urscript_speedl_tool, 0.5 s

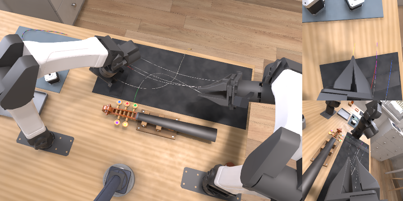R 141 553 217, -86 42 28, -7 -65 76, 16. L -217 713 386, -34 90 29, 54 -6 84, 0. Camera 758, 0 94 33, 100 0 0

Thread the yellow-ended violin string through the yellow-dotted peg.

speedl(in_tool([0.001, 0.000, 0.000, 0.00, 0.00, 0.00]), a=5) # right
rq_move(202) # right
speedl(in_tool([-0.008, -0.014, -0.056, -0.03, -0.25, -0.33]), a=5) # left
rq_move(255) # left
